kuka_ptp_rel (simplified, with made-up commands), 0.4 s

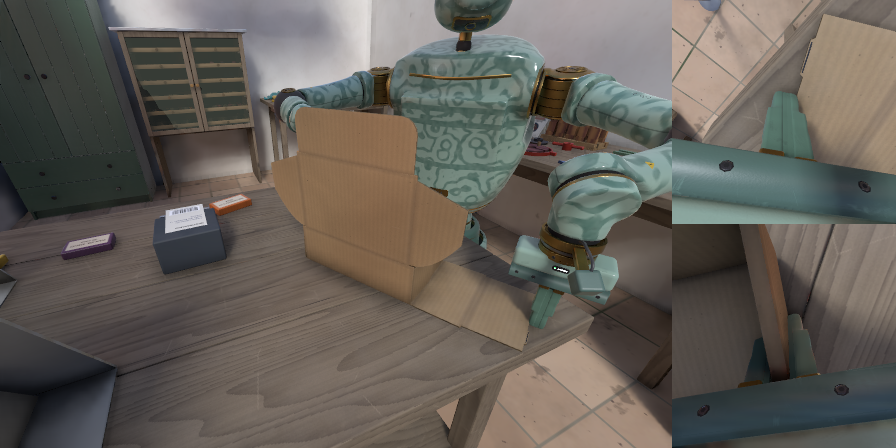R joints 100 29 -95 102 85 -94 108, 604 -106 25, 43 -2 -90, -3 -100 1, 9. L joints 97 45 -87 80 116 -103 66, 613 299 12, 0 0 -100, -3 -100 0, 0. Torso joints 170. Base. Camera 1064 239 365, -72 -50 -48, -57 82 -1

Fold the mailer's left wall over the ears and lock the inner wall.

R: GRIP(0.3)
L: PTP_REL {A1 0.73, A2 0.32, A3 0.09, A4 0.13, A5 0.87, A6 -0.91, A7 0.20}
